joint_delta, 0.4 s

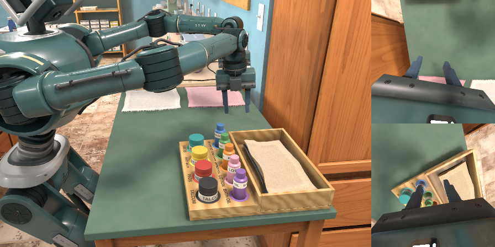R joints 102 8 -98 62 -80 85 -26, 573 -21 149, 11 4 -99, 98 -19 10, 52. L joints 103 26 -102 60 -75 83 -69, 612 184 149, 9 -8 -99, -98 19 -10, 53. Torso joints 374. Base. Camera 372 -846 522, 5 89 -45, 100 -6 -2

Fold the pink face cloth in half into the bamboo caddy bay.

R500498500498500501500500 L500501500500500500499500 B505555523
